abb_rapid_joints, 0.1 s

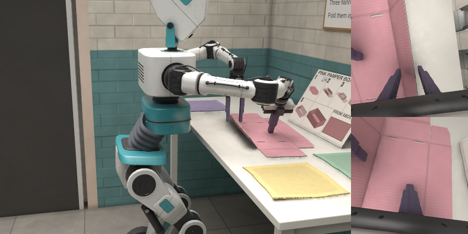R joints 87 38 -92 90 101 -64 -34, 518 -84 19, 6 42 -90, 99 -13 0, 0. L joints 101 14 -97 105 99 -83 -7, 370 -1 55, 0 0 -100, -99 13 0, 50. Torso joints 265. Base. Camera -284 -1582 536, 22 94 -27, 97 -23 1
T_ROB_R: MoveAbsJ [86.8,38.1,-92.2,90.2,101.3,-64.5,-34.1], vmax, fine, tool0;
T_ROB_R: g_MoveTo 0.0;
T_ROB_L: MoveAbsJ [101.1,14.1,-97.0,105.3,99.3,-83.1,-7.3], vmax, fine, tool0;
T_ROB_L: g_MoveTo 49.8;
Set_torso [264.9];
Set_base [0.0,0.0,0.0];

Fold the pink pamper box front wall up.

T_ROB_R: MoveAbsJ [86.3,37.9,-92.5,90.0,100.9,-64.0,-34.2], vmax, fine, tool0;
T_ROB_R: g_MoveTo 0.2;
T_ROB_L: MoveAbsJ [101.6,13.2,-95.7,99.7,100.8,-85.2,-11.8], vmax, fine, tool0;
Set_base [-0.1,0.0,0.0];
